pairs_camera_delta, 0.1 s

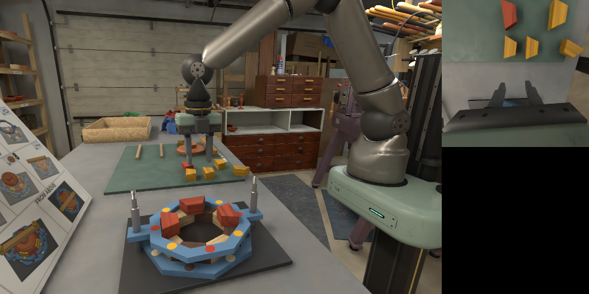R -58 31 617, -1 96 27, 94 -8 33, 42. Base. Camera 293, 1 -96 -27

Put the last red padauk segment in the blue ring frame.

position x=-21 y=-11 z=+55 rotation rx=+0.0 ry=-0.5 rz=-0.1 | base forward=+0 left=+0 turn_left=+0.0
